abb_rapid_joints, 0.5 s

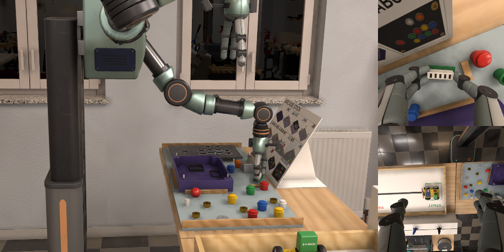R joints 29 97 125 -67 109 127, 331 -400 534, 0 0 -100, 0 100 0, 126, tips 0 -75 146, 12 74 147, -12 74 147. L joints 31 -7 52 -6 -82 69, 570 174 42, 0 0 -100, -43 -91 0, 43, tips 0 30 145, 12 -30 147, -12 -29 146. Torso joints 906. Base. Camera 69 -1576 649, 13 96 -23, 99 -13 2
T_ROB_R: MoveAbsJ [28.5,97.5,125.5,-67.0,108.9,127.4], vmax, fine, tool0;
T_ROB_R: g_MoveTo 126.1;
T_ROB_R: Set_thumb [0.0,-74.9,145.6];
T_ROB_R: Set_index [11.5,73.6,146.7];
T_ROB_R: Set_middle [-11.5,73.6,146.7];
T_ROB_L: MoveAbsJ [30.5,-6.7,52.1,-5.9,-82.4,69.0], vmax, fine, tool0;
T_ROB_L: g_MoveTo 42.6;
T_ROB_L: Set_thumb [0.0,30.2,145.4];
T_ROB_L: Set_index [11.5,-29.7,146.5];
T_ROB_L: Set_middle [-11.5,-29.3,146.3];
Set_torso [906.4];
Set_base [0.0,0.0,0.0];

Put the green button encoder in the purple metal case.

T_ROB_R: MoveAbsJ [28.3,97.8,125.4,-67.0,108.5,127.2], vmax, fine, tool0;
T_ROB_L: MoveAbsJ [18.2,-5.1,77.4,-4.8,-95.6,11.7], vmax, fine, tool0;
T_ROB_L: g_MoveTo 28.0;
T_ROB_L: Set_thumb [0.0,16.7,142.3];
T_ROB_L: Set_index [11.5,-19.6,144.1];
T_ROB_L: Set_middle [-11.5,-19.4,144.5];
